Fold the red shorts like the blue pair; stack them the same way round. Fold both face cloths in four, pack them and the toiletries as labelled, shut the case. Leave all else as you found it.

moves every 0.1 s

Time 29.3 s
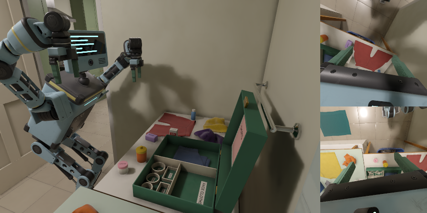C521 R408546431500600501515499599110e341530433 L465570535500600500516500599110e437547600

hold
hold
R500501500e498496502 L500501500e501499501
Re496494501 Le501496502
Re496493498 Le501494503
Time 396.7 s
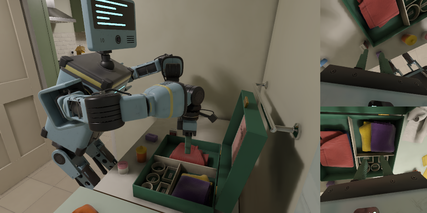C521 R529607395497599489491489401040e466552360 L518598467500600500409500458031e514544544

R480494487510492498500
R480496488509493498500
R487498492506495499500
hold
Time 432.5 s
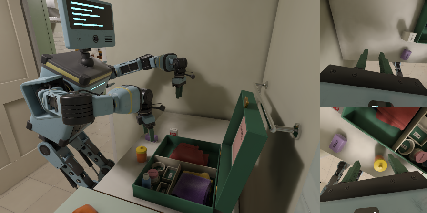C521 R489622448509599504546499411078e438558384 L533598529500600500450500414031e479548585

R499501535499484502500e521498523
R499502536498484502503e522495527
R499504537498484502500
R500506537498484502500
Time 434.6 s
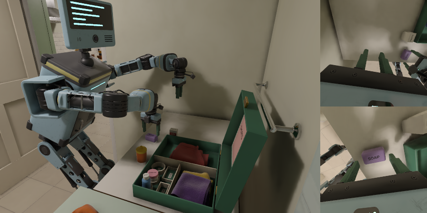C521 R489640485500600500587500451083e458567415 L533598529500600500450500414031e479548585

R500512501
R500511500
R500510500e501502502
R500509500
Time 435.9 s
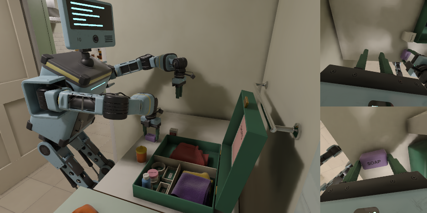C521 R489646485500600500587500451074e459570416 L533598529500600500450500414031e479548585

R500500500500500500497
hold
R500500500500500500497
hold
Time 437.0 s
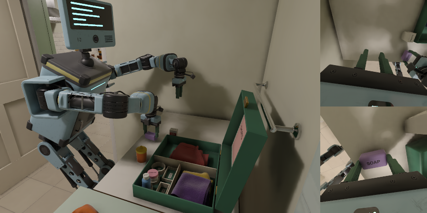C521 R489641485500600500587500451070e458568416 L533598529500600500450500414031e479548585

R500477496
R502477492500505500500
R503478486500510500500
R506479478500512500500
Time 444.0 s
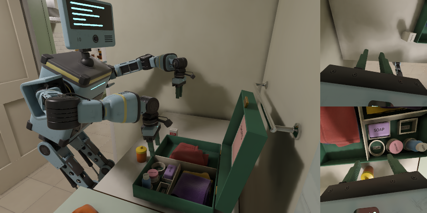C521 R497624421514599497478500403075e429559376 L533598529500600500450500414031e479548585

R472499525499495496500
R475499523499494495500e492495495
R478500520499494495500
R481501516499496497500
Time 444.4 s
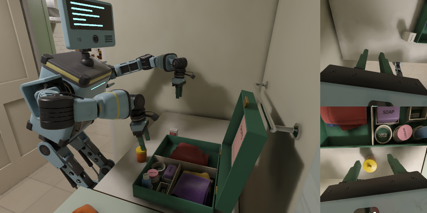C521 R486624431521598497486500401075e425557374 L533598529500600500450500414031e479548585

R484502513500497498500
R486504512500498498500
R487505511500498498500
R488506509500497498500
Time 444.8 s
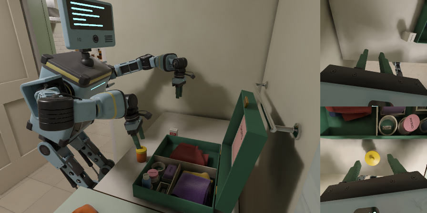C521 R480625436525597497489500401075e425558373 L533598529500600500450500414031e479548585

R490507507
R495504504500499499500
hold
R500500500
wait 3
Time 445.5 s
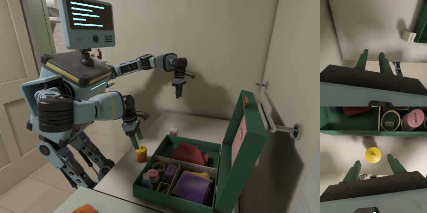C521 R478627437526597498491500400075e425559373 L533598529500600500450500414031e479548585

R502507500
R504514500500500500497
R504516500
R504514500
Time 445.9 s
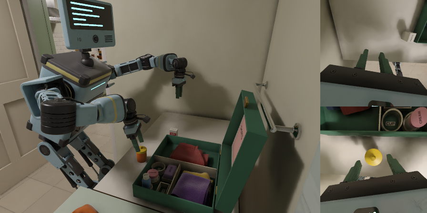C521 R479632437526597498491500400072e426561373 L533598529500600500450500414031e479548585

R503512500e505502504
R503511500
R503510500
R502509500
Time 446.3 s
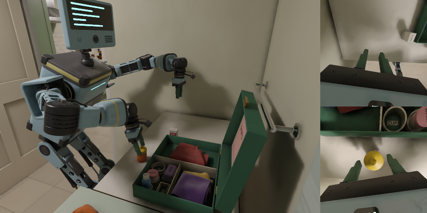C521 R480637437526597498491500400072e427563374 L533598529500600500450500414031e479548585

R501505500
hold
hold
R500500500500500500497
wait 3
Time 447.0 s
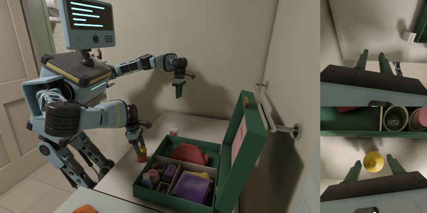C521 R481638437526597498491500400072e428564374 L533598529500600500450500414031e479548585

hold
R500500500500500500497
hold
R500500500500500500497
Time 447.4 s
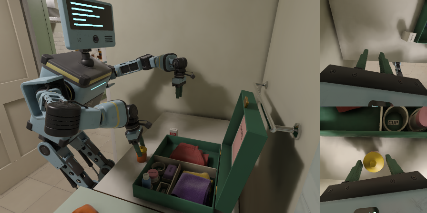C521 R481638437526597498491500400066e428564374 L533598529500600500450500414031e479548585

hold
R500500500500500500497
hold
R500500500500500500497
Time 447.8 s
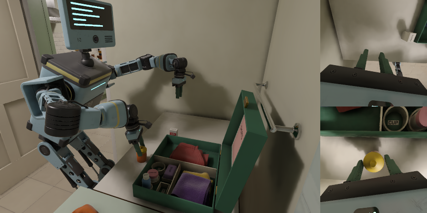C521 R481638437526597498491500400060e428564374 L533598529500600500450500414031e479548585

hold
R500500500500500500497
hold
R500500500500500500497
hold
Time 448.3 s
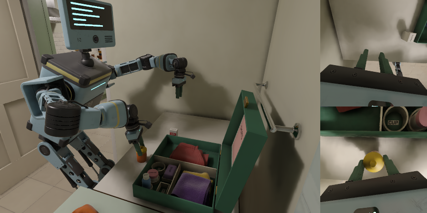C521 R481638437526597498491500400053e428564374 L533598529500600500450500414031e479548585

R500500500500500500497
hold
R500500500500500500497
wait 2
R500490500
R500480499
R501477499
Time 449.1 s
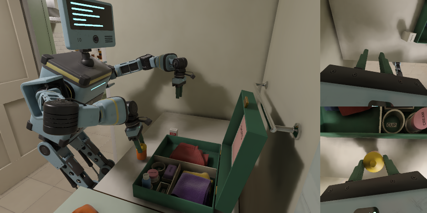C521 R481632437526597498491500400053e427562374 L533598529500600500450500414031e479548585

R501478498
R504477495
R508478492
R512480487e495489498
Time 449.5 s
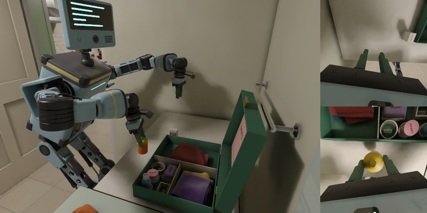C521 R483623435526597498491500400053e425558373 L533598529500600500450500414031e479548585

R515485484
R517491482
R519497480
R521499479
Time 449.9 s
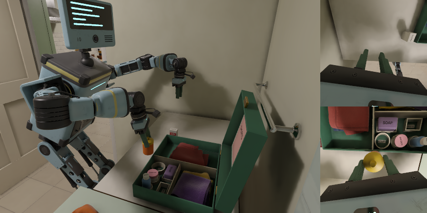C521 R491619426526597498491500400053e423556372 L533598529500600500450500414031e479548585

R521499478
R519499480
R516500483
R512503488
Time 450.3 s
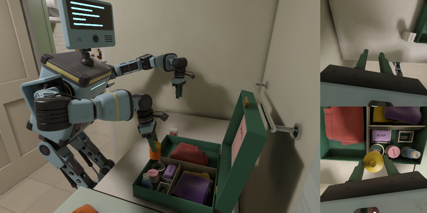C521 R499619418525597498491500400053e423558372 L533598529500600500450500414031e479548585

R509506491
R507510494
R504512496
R502511498e502502501
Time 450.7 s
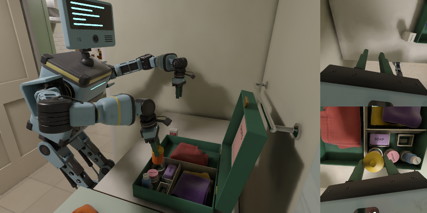C521 R501624416525597498491500400053e424560372 L533598529500600500450500414031e479548585

R501510499e500500500
R500510500
R500510500
R500507500
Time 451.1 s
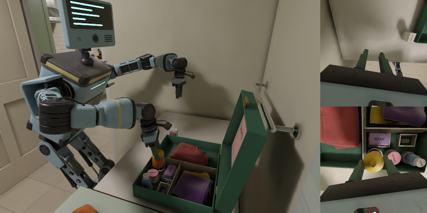C521 R502628416526597498491500400053e425561373 L533598529500600500450500414031e479548585

hold
hold
hold
R500503500
R500507500
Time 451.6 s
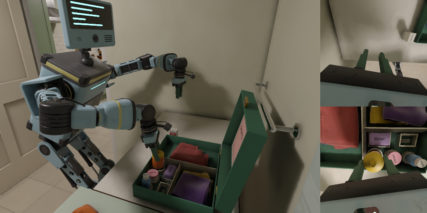C521 R502629416526597498491500400053e425561373 L533598529500600500450500414031e479548585

R500509501
R500508501
R500507500
R500507500
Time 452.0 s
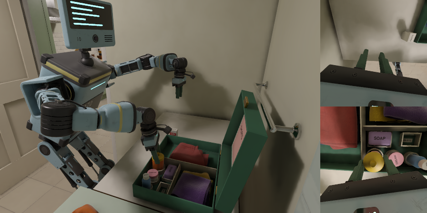C521 R502633416526597498491500400053e425563373 L533598529500600500450500414031e479548585

R500506500
R500506500
R500505500
R500504500
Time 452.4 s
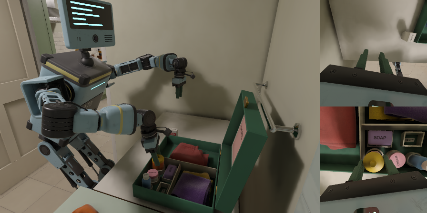C521 R502635416526597498491500400053e426564373 L533598529500600500450500414031e479548585

R500502499
hold
R500500500
hold
R500500500500500500511
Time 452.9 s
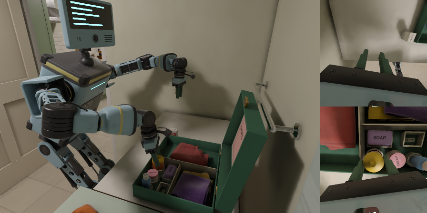C521 R502636416526597498491500400053e426564373 L533598529500600500450500414031e479548585

hold
hold
R500500503
hold
hold
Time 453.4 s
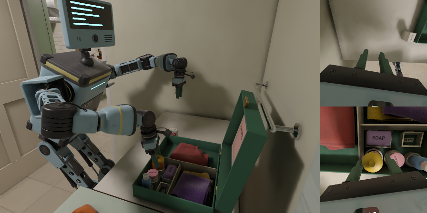C521 R502636415526597497491499400063e426564373 L533598529500600500450500414031e479548585

R499490503
R497481503501500500503
R496479501
R497482502500499500500
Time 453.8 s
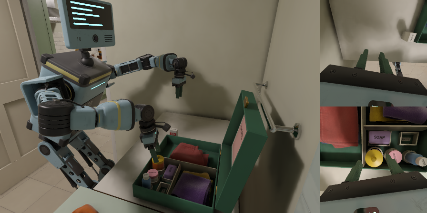C521 R500629416526597498491500400066e424562372 L533598529500600500450500414031e479548585

R501483510500493500500e502491502
R505485520500488500500e508491506
R508488529500486500500e515493511
R510491533500485500500e520495515
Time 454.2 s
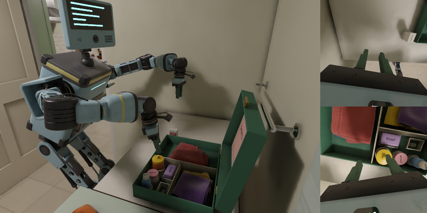C521 R503622426526597502509500400066e428559375 L533598529500600500450500414031e479548585

R511495533500484500500e519497515
R511499532500483500500
R511499532500482499500
R511501532500482500500
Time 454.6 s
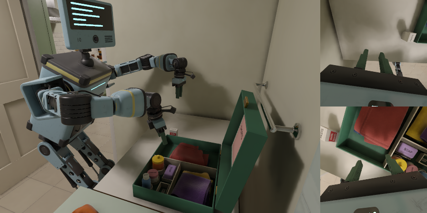C521 R507622440524597509535500406066e436558382 L533598529500600500450500414031e479548585

R511500532500482500500
R511500533500482499500
R511500532500482499500
R511500531500482500500e518500523
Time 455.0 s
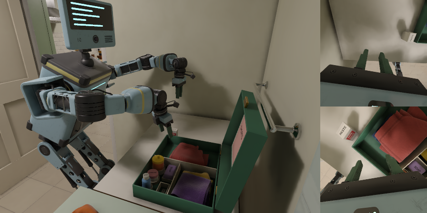C521 R512622455521597515559500419066e444560391 L533598529500600500450500414031e479548585

R511500530500483500500
R511500530501483499500
R509501528501482500500
R509499526500482500500
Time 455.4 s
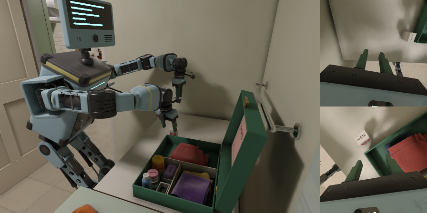C521 R516622467516597521579500438066e451561401 L533598529500600500450500414031e479548585

R508500523500482499500
R507501521500483499500
R507501518500488500500
R506502516500492500500
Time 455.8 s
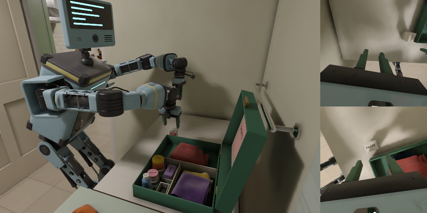C521 R519622476511597523590500457066e456563410 L533598529500600500450500414031e479548585

R505505514500494500500
R505507514500494499500
R505508512500494499500
R504507510500495500500
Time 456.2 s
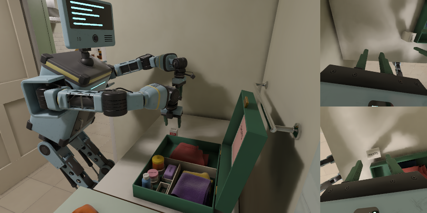C521 R521625482509597524594500465066e458566416 L533598529500600500450500414031e479548585

R502505506500497500500
hold
hold
hold
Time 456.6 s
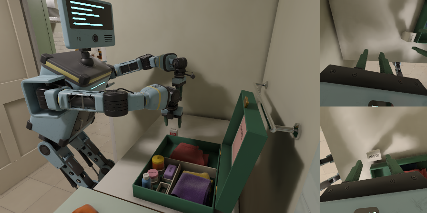C521 R521626483509597524594500467066e459567418 L533598529500600500450500414031e479548585

R501507501500500500496
R502514502
R501517503500499500500
R501515503500499500497
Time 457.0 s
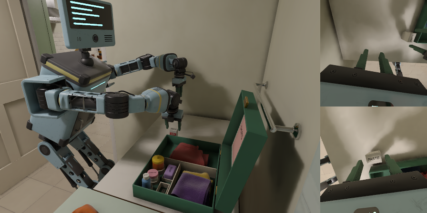C521 R522632484508597525595500468059e459569419 L533598529500600500450500414031e479548585

R501513503
R501512502500500500497
R501511502
R501509502
